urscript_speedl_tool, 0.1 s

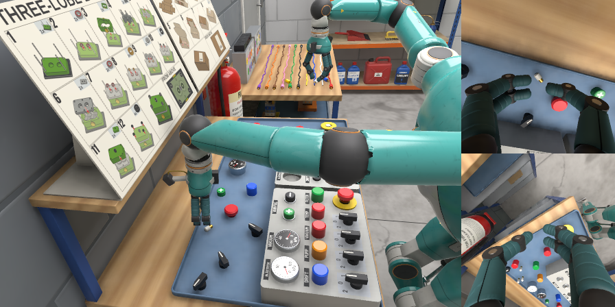R 289 445 1193, -1 100 0, 75 1 -66, 16, tips 0 -17 146, 12 16 147, -12 16 147. L -112 558 595, -6 100 -1, -1 1 100, 20, tips 0 20 129, 12 -17 130, -12 -17 130. Base. Camera 1435, -4 54 84, 100 8 0

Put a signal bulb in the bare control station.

speedl(in_tool([0.000, 0.000, 0.000, 0.00, 0.00, 0.00]), a=5) # right
rq_move(222) # right
set_thumb([0.000, 0.000, 0.000]) # right
set_index([0.000, 0.000, 0.000]) # right
set_middle([0.000, 0.000, 0.000]) # right
speedl(in_tool([0.005, -0.008, -0.002, -0.01, 0.01, -0.05]), a=5) # left
rq_move(215) # left
set_thumb([0.000, 0.000, 0.000]) # left
set_index([0.000, 0.000, 0.000]) # left
set_middle([0.000, 0.000, 0.000]) # left
set_base([0.000, 0.000, 0.00])
